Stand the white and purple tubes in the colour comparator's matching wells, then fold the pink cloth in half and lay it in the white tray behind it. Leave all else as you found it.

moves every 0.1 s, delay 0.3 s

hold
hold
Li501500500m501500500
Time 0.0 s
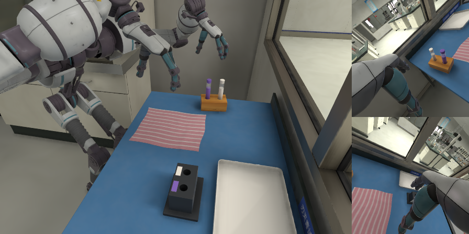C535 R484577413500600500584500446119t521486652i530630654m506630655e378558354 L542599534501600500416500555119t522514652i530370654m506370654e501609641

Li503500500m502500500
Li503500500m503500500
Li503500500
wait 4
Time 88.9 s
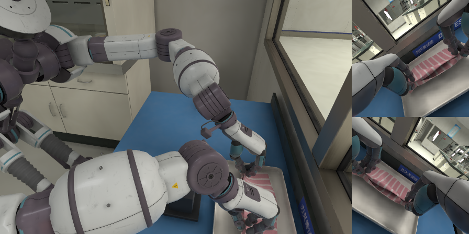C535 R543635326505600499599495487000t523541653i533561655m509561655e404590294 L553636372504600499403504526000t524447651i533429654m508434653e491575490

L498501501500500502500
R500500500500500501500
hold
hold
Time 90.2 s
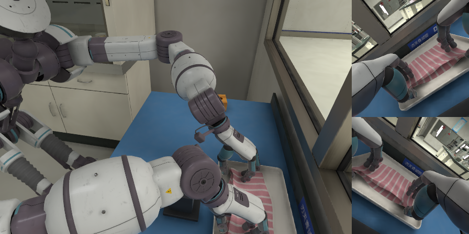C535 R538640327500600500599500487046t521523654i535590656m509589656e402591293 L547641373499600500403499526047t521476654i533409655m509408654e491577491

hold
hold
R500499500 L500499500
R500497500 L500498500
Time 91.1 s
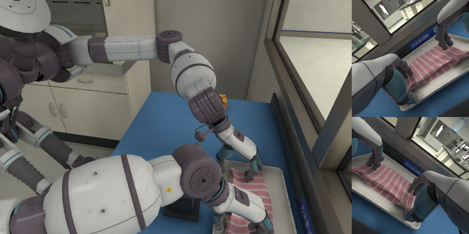C535 R538639327500600500599500487060t521517653i534598655m509598654e402591293 L547640373499600500403499526060t521482653i533402655m509402654e491577491

R495473501e497485497 L496472501e498484502
R492465501e495484496 L493464502500500499500e497480503
R489461502500501499500e492484495 L490461504500499499500e498480505
R484457502500502498500e488482493 L485457506500498498500e497477507
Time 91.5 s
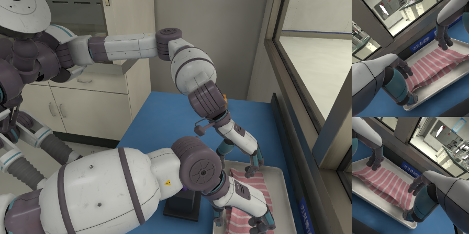C535 R538633327500600500599500487060t521517653i534598655m509598654e402589292 L547634373499600500403499526060t521483653i533402655m509402654e491575492

R480454501500502498500e485482492 L481455507500497498500e497476509
R477452501500502498500e483482491 L478452508500497498500e496473509
R476454502500503498500e483482492 L478453508500498498500e494473508
R479459501499503498500e484484493 L481459507500498498500
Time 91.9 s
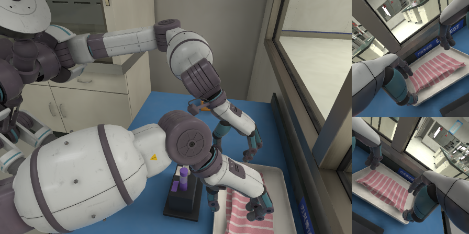C535 R532616328502600499599498485060t522517653i534598655m509598654e399582290 L542617375501600500403501524060t521483653i533402655m509402654e490566494

R483466501500502498500e488487495 L485466506500498498500
R488478501500501499500e492490497 L490477504500498499500
R494486501 L494486502
R498493501 L497493500
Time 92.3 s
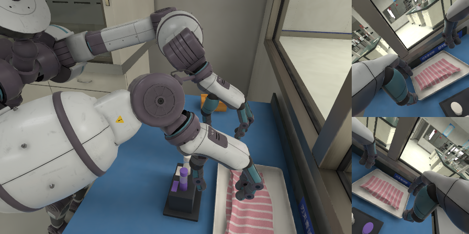C535 R523598328506600498598493482060t522517653i534598655m509598654e392574287 L533599378505600499402505521060t521483653i533402655m509402654e488555498

hold
hold
hold
hold
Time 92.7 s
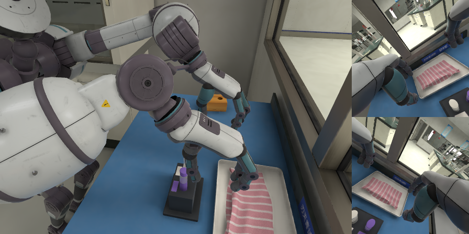C535 R520593328507600499598493481060t522517653i534598655m509598654e389572286 L531593379506600499402506519060t521483653i533402655m509402654e487552499

hold
hold
hold
hold
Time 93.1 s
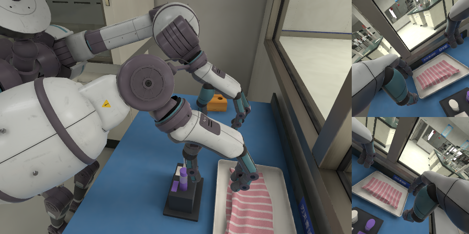C535 R521593328507600499598493481060t522517653i534598655m509598654e389572286 L531593378506600499402506519060t521483653i533402655m509402654e487552499

hold
hold
hold
hold
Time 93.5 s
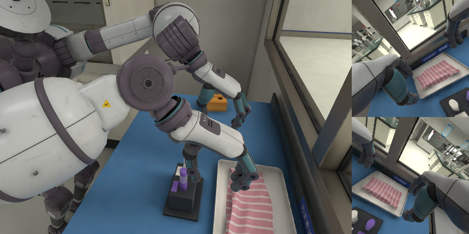C535 R521593328507600499598493481060t522517653i534598655m509598654e389572286 L531593378506600499402506519060t521483653i533402655m509402654e487552499

done
